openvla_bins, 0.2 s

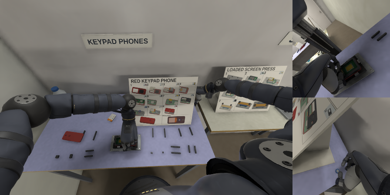R 292 24 758, -7 71 71, -72 -52 45, 9, tips 18 30 107, 18 65 108, 6 43 74, -10 40 66, -21 39 60. L -95 227 582, 0 66 75, -1 -75 66, 5, tips 17 -33 101, 19 -64 102, 6 -44 68, -10 -40 60, -21 -40 55. Base. Head -19 49. Camera 609, 0 -66 -75

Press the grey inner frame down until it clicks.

128 128 128 128 128 128 25 128 128 128 128 128 128 128 128 128 128 128 128 128 128 128 128 127 127 128 128 128 27 128 130 128 128 126 130 128 128 127 128 128 128 128 128 127 128 128 128 128 128
